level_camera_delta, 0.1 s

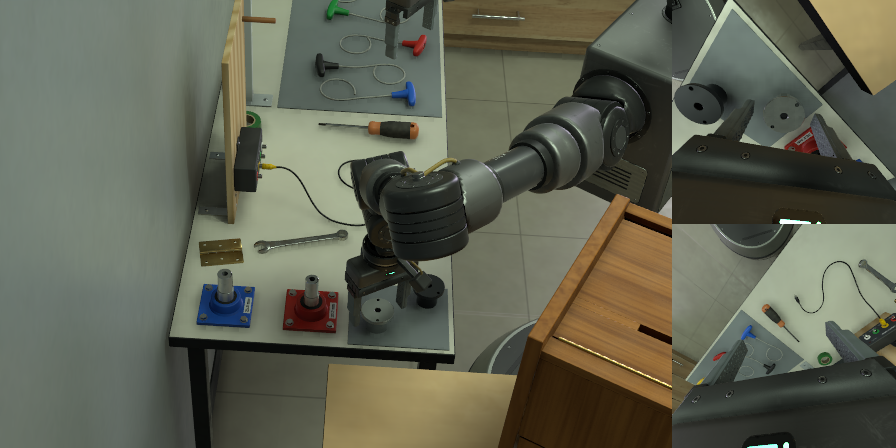R 177 1142 1703, 0 100 0, -59 0 -80, 110. L 121 1379 1254, 0 100 0, -88 0 -48, 80. Camera 1425, 3 69 73, 100 -4 0

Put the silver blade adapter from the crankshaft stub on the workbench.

R500500500500500500500 L500455500500500500500
